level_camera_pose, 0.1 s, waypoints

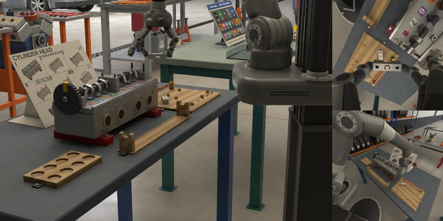R -40 377 2085, -4 100 0, -100 -4 -8, 72, tips 0 -50 175, 30 107 170, 0 45 176, -30 107 170. Base. Camera 614, 0 29 96, 100 1 0
R490594771496600500400496492072t500500500i500500500m500500500r500500500 B500500500

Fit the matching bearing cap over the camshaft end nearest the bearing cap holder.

R471593762496600502409496541058t500502500i500507495m500497500r500507496
